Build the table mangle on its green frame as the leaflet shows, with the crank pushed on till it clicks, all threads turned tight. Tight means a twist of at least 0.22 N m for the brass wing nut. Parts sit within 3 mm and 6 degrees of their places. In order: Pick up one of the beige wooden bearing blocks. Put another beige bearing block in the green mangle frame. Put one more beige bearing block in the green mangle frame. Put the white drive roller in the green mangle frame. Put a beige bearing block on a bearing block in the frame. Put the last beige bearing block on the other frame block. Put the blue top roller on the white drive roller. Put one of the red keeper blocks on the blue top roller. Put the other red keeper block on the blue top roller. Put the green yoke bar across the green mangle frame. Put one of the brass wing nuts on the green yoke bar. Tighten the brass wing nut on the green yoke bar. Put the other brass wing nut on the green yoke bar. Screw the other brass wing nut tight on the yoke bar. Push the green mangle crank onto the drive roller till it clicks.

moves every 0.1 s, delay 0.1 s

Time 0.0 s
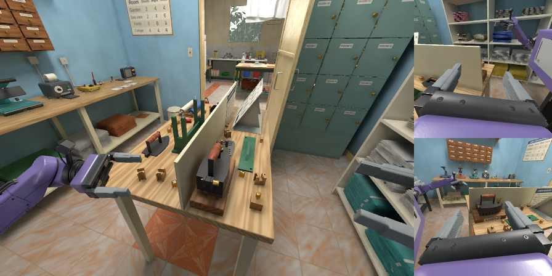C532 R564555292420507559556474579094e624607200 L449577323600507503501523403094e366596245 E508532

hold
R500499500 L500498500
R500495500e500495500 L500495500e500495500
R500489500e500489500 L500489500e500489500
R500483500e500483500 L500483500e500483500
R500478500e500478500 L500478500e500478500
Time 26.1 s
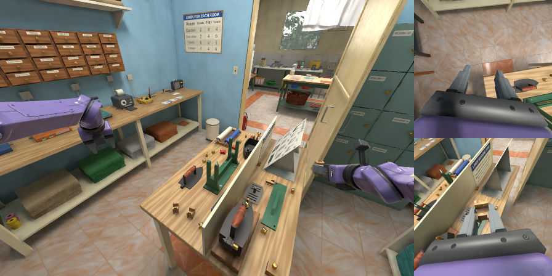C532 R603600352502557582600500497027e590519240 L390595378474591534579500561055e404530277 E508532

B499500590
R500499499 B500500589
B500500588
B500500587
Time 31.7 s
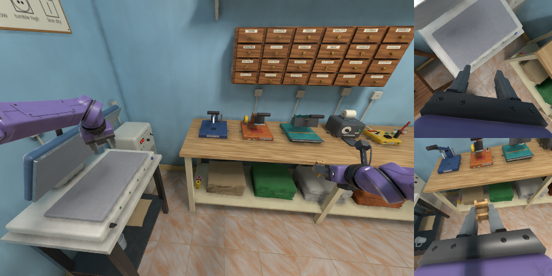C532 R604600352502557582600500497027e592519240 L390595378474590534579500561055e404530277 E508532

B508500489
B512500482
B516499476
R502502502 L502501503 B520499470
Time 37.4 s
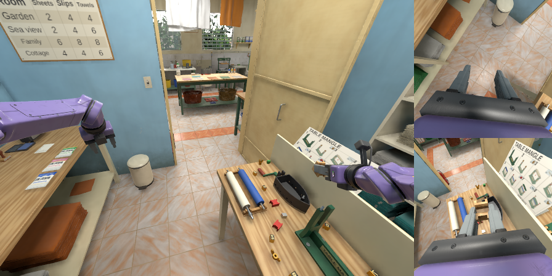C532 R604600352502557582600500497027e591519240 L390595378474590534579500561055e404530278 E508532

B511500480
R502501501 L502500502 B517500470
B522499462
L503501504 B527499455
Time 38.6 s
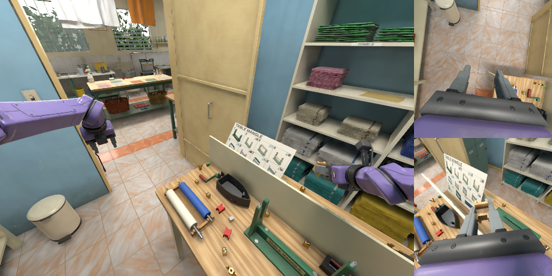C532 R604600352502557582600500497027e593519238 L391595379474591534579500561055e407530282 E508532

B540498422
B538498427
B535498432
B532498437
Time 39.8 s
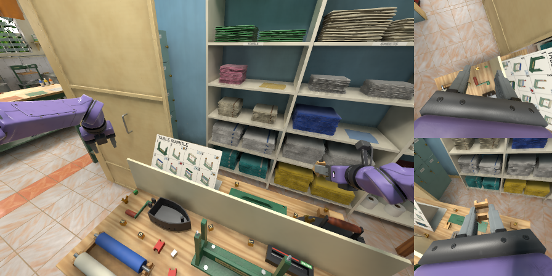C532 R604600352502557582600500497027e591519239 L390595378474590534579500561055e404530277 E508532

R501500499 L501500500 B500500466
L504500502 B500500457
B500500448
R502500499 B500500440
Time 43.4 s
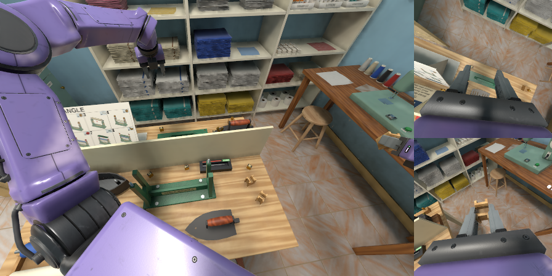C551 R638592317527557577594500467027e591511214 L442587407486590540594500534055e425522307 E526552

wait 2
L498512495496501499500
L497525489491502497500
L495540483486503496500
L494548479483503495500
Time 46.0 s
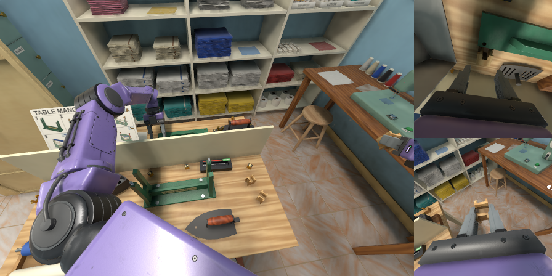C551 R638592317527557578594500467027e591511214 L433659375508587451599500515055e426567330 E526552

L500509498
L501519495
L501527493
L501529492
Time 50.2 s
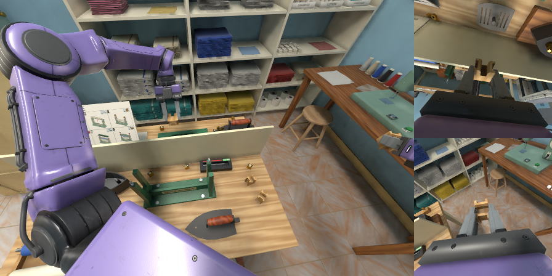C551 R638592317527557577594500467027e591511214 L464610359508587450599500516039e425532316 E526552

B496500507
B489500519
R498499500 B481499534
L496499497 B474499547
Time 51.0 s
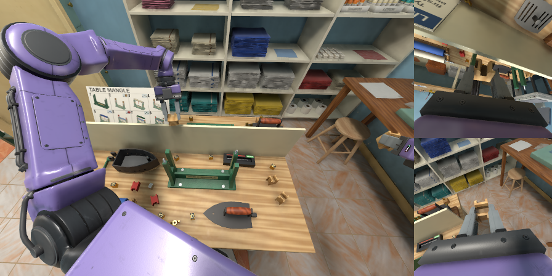C551 R637592317528557577594500467027e591511214 L464611359508586450599500516039e425532316 E526552

R500500500 B456497577
B458497574
B460497571
B464498563
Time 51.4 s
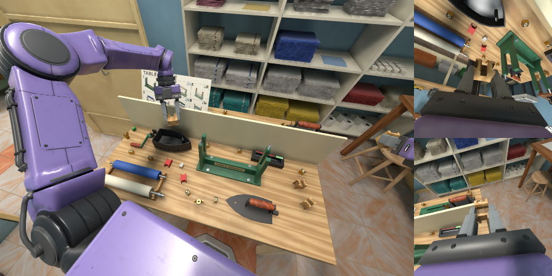C551 R637592317528557577594500467027e592511214 L464610359508587451599500516039e429532319 E526552

R502501499 B469498553
B476499542
R503501499 L503500501 B483499529
B491500515
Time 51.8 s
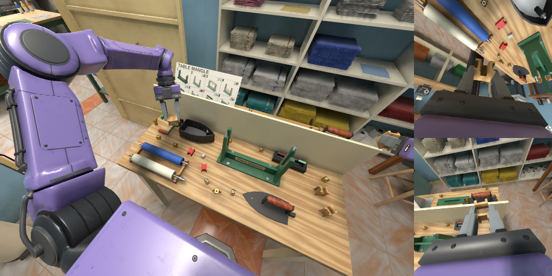C551 R638592317528557578594500466027e592511215 L464610359508587451599500516039e425532317 E526552

R504502500 L504501502
hold
hold
hold
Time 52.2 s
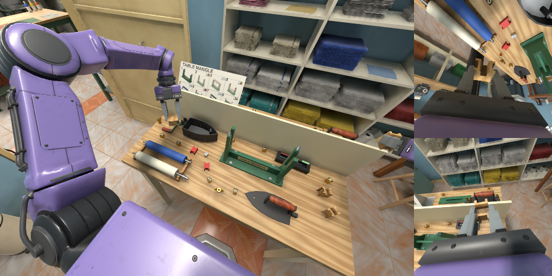C551 R638592317527557577594500467027e591511213 L464610359508586450599500516039e424532316 E526552

R498498499
hold
hold
hold
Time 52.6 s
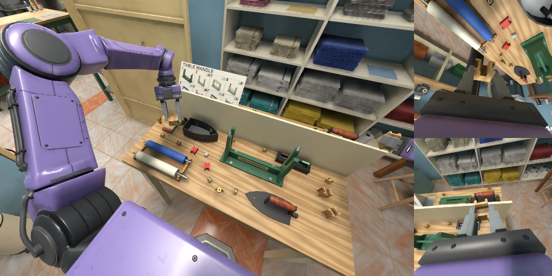C551 R638592317528557578594500467027e592511214 L464610359508587451599500516039e425532316 E526552

hold
hold
hold
E497500
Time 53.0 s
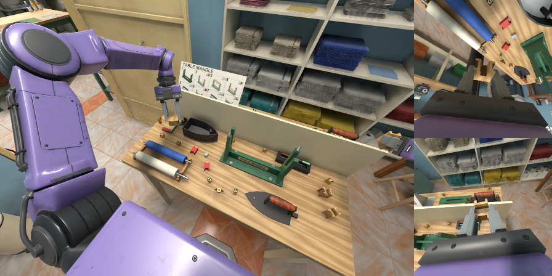C551 R638592317527557577594500467027e591511214 L464610359508587450599500516039e425532316 E526552

E479499
E450498
E421497
E408496
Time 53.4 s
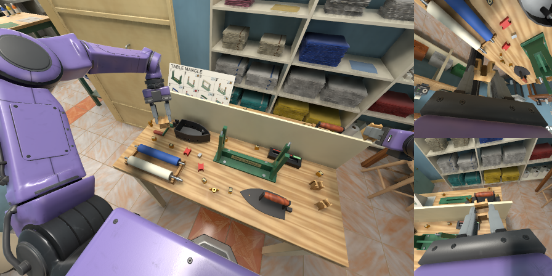C551 R622592338515557581598500482027e592512228 L444611352516587452595500531039e412532304 E517551

E418496
E446497
hold
hold
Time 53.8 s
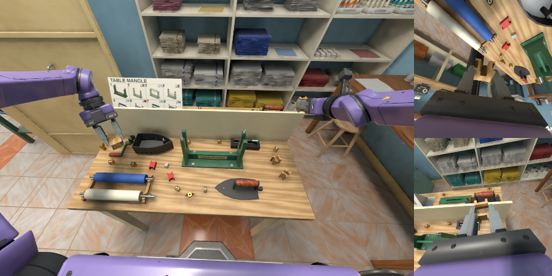C550 R586592368492557582599500510027e589512255 L411611332528587459582500557039e394532276 E500550

hold
hold
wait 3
Le488509497
Le478518494
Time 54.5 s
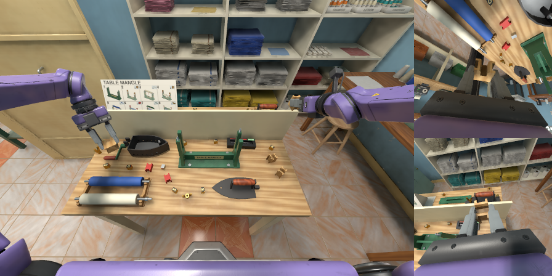C550 R585593369491557582599500511027e588512256 L410611331529587459582500557039e393533275 E500550

Le472526493
Le474528493
Le477529494
Le479529495
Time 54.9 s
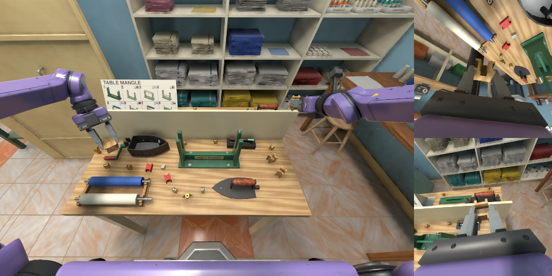C550 R585592369491557582599500511027e589512256 L411611331529587459582500557039e385542273 E500550

Le482529496
Le484529497
L503503499502500501500e487525497
L511511498507500504500e487519492
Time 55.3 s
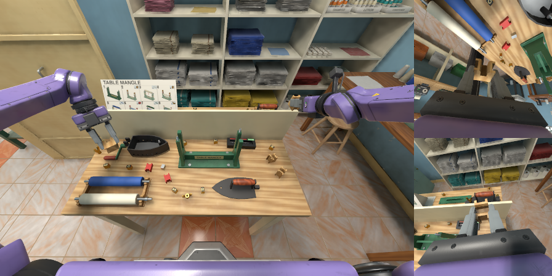C550 R585592369491557582599500511027e589512256 L411611331528587459582500557039e379552272 E500550

L520519497512501508500e489513490
L528525496516501511500
L531527497518501512500
L533527497520501512500
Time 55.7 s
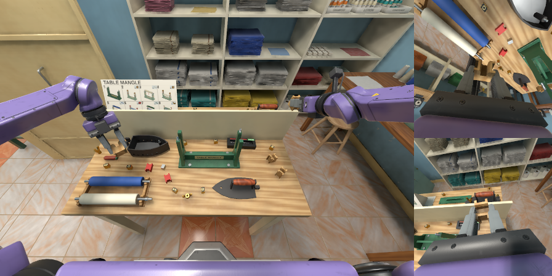C550 R585592369491557582599500511027e589512256 L419619330517595474583500556039e375556268 E500550

L532527497520501512500
L532527497520502512500
L532527496519501513500
L533527496519501513500
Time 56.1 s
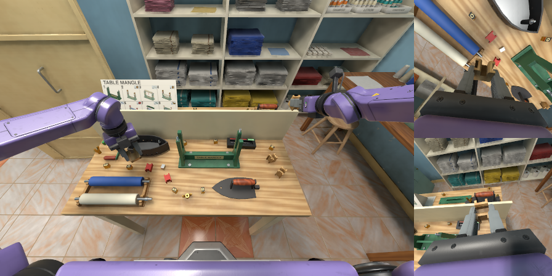C550 R585592369491557582599500511027e589512256 L430628329502600497584500555039e375557268 E500550

L533526496519501512500
L533526497520502512500
L532525497520502512500
L532525497520501512500
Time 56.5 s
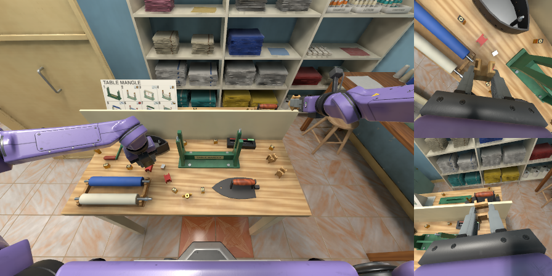C550 R585592369491557582599500511027e588512256 L441637328487597520585500553039e380555276 E500550

L532525496520501511500
L532524496520501511500
L533523496520502511500
L533523496520502512500
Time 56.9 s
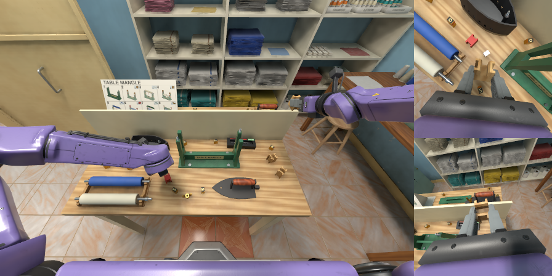C550 R585592369491557582599500511027e588512256 L452646327474587542585500552039e395554290 E500550

L533524496520501512500
L534523496520501512500
L534523496520501511500
L534522495520502511500
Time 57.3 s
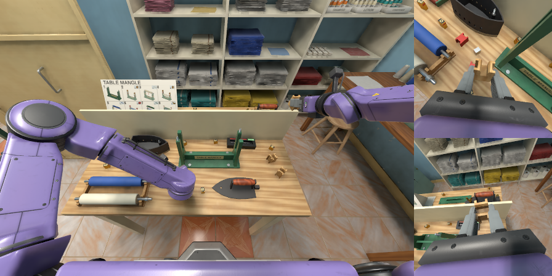C550 R585593369491557582599500511027e588512256 L464655325463567564586500551039e423558303 E500550

L532524494518502511500
L528528495516502509500e570538502
L521530496511501507500e551539498
L511528498506501503500
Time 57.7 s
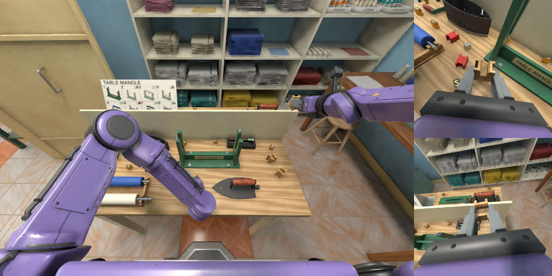C550 R585592369491557582599500511027e588512256 L473664324458552574587500550039e448570305 E500550

L504520499
L500511499
L499505499500500500500
hold
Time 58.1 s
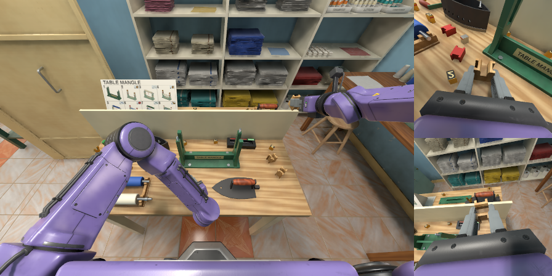C550 R585592369491557582599500511027e589512255 L474669323458550576587500549039e451575305 E500550

L500500500
hold
hold
hold
L500501500
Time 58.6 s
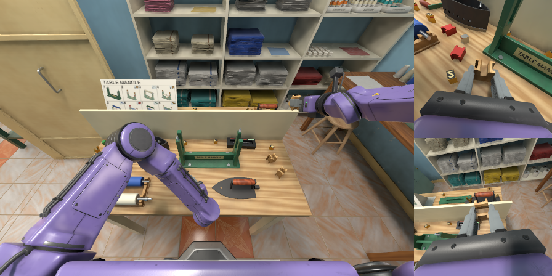C550 R585592369491557582599500511027e589512255 L474669323457550575587500549039e451575305 E500550

L500503500
L499505500
L499506500
L499506500
L500506500
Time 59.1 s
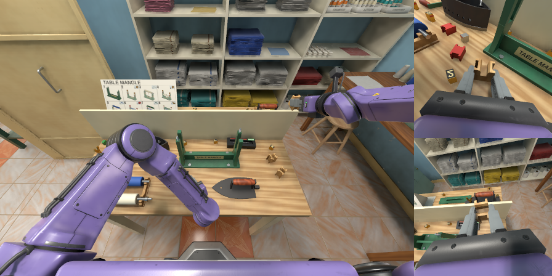C550 R585592369491557582599500511027e589512255 L474671324457550575587500549039e451577305 E500550

L500506500
L500506500
L500505500
L500500500
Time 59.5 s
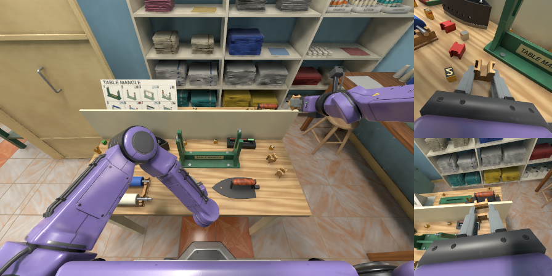C550 R585592369491557582599500511027e588512256 L474672324457549576587500549039e452578305 E500550

hold
hold
hold
hold
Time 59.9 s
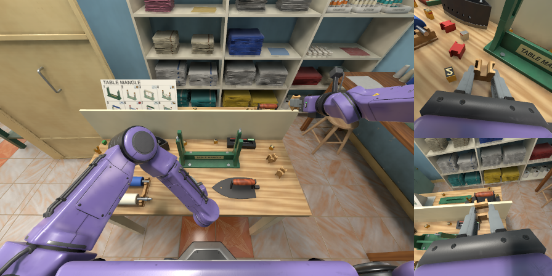C550 R585592369491557582599500511027e589512255 L474672324457550575587500549039e452578304 E500550

hold
L500500499500500500518
hold
hold
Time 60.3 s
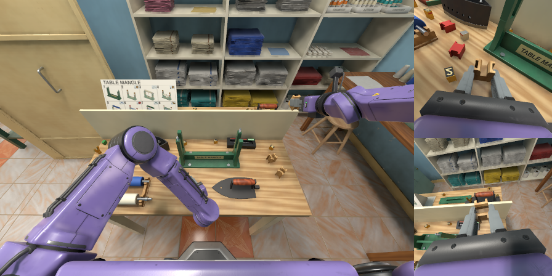C550 R585592369491557582599500511027e589512255 L474672324457550576587500549057e452578305 E500550

hold
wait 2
L504490493
L507480486500501500500
L510473482500505500500
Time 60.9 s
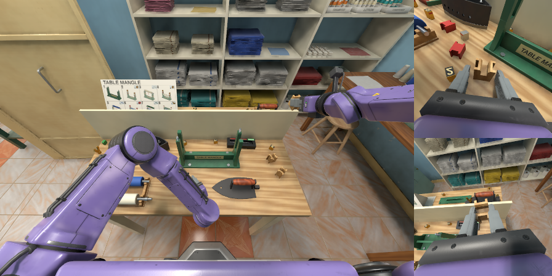C550 R585592369491557582599500511027e589512255 L475669321458550576587500549057e453576304 E500550

L508473484500509500497
L503480491499515500500
L498488499499518500500
L494494504499520500500
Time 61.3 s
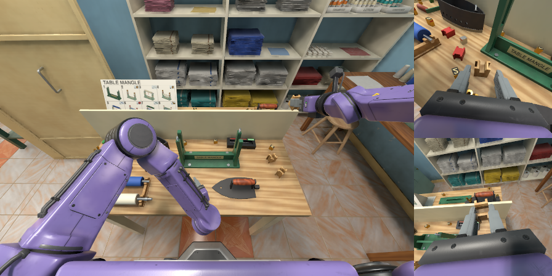C550 R585592369491557582599500511027e588512256 L476662318467551580592500538054e451568304 E500550

L494496506499521500500
L494496505499522500500
L495495505499522500497
L495495504499522500500
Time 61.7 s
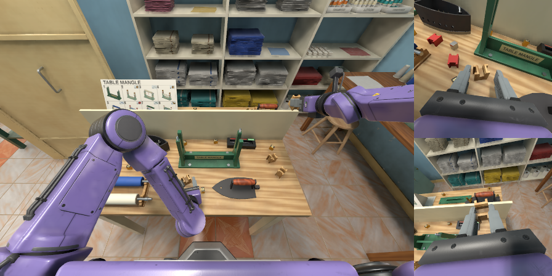C550 R585592369491557582599500511027e589512255 L475661319488552585599501513052e446562304 E500550

L494495504499522500500e484480497
L494496504499522500500e484480497
L494496504498521500500e482479496
L494496503498521500500e482481495
